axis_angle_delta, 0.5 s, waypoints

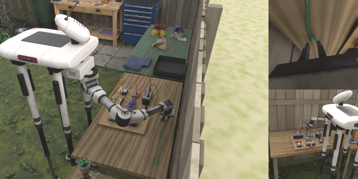R 792 197 838, 0 45 -89, -100 -1 -1, 25. Base. Camera 868 -1113 1984, -21 79 -57, 96 29 4

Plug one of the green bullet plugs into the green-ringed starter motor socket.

position: 0.0 0.0 -2.1; rotation: 0.21 0.46 0.86 0.6
base: 0.0 0.0 0.0
